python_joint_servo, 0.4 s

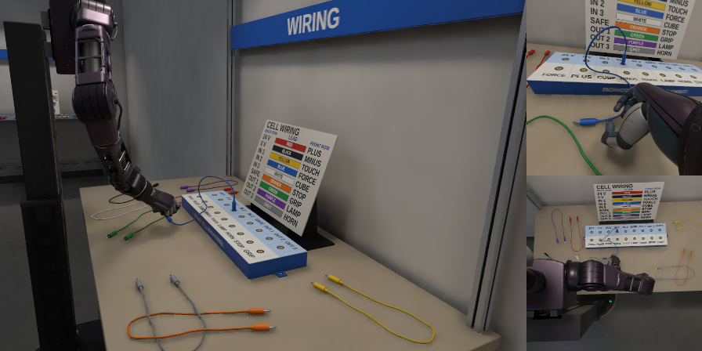R joints -11 50 -65 90 115 38 -14, 242 -210 45, 23 46 -86, 90 -44 0, 12, tips 14 22 91, 14 56 92, 6 37 62, -8 34 56, -18 33 50. Torso joints 935. Base. Camera -29 -1393 481, 45 86 -25, 89 -46 3
arm.servo_j([-0.190, 0.880, -1.137, 1.562, 2.001, 0.660, -0.244])
arm.gripper.move(0.012)
arm.move_thumb(0.014, 0.022, 0.091)
arm.move_index(0.014, 0.056, 0.092)
arm.move_middle(0.006, 0.037, 0.062)
arm.move_ring(-0.008, 0.034, 0.056)
arm.move_little(-0.018, 0.033, 0.050)
torso.move(0.935)
base.move(0.000, 0.000, 0.000)

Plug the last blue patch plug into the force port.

arm.servo_j([-0.156, 0.878, -1.155, 1.525, 1.930, 0.584, -0.223])
